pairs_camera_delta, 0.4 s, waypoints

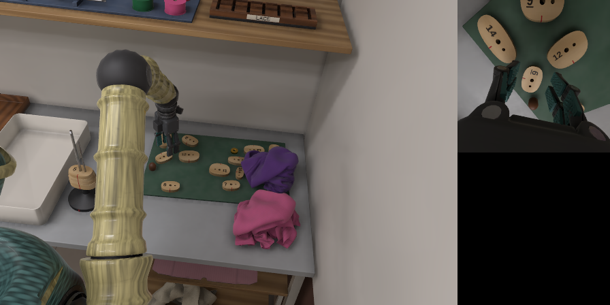R -232 -27 1480, -8 74 67, 64 56 -53, 61. Base. Camera 1058, 8 -74 -67

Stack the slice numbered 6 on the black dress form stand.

position x=+0 y=+2 z=+1 rotation rx=+0.2 ry=+0.1 rz=-0.2 | base forward=+0 left=+0 turn_left=+0.0
